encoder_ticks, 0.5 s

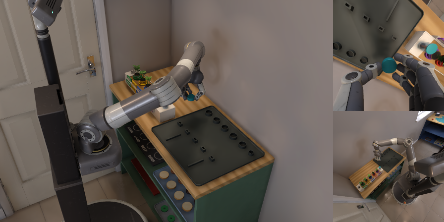R joints 32 56 83 91 -84 97 -105, 615 171 182, 1 4 -100, -64 77 3, 38, tips 0 -30 176, 30 23 177, 0 32 179, -30 22 177. Torso joints 742. Base. Camera -47 -1231 1309, 27 73 -62, 94 -35 0
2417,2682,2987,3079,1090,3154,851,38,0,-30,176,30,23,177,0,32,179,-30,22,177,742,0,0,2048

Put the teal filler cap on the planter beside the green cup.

2280,2674,2998,3068,1092,3162,895,23,0,-25,175,30,24,178,0,23,177,-30,23,177,741,0,0,2048
